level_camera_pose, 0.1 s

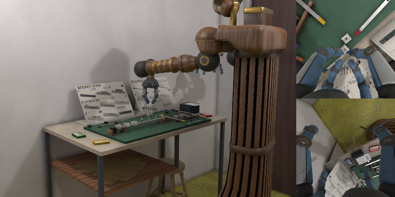R 516 255 2757, 0 100 0, -54 0 -84, 195, tips 0 -110 179, 109 0 179, 0 109 179, -109 0 179. L 17 453 2457, 0 100 0, -75 0 -66, 31, tips 0 26 179, 25 0 178, 0 -25 178, -25 0 178. Base. Camera 573, 0 17 98, 100 0 0
R629564939500600500446500416195t500500500i500500500m500500500r500500500 L504613864500600500425500434031t500500500i500500500m500500500r500500500 B500500500

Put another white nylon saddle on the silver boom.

L503613858500600500420500440039t500503500i504500500m500495500r495500500
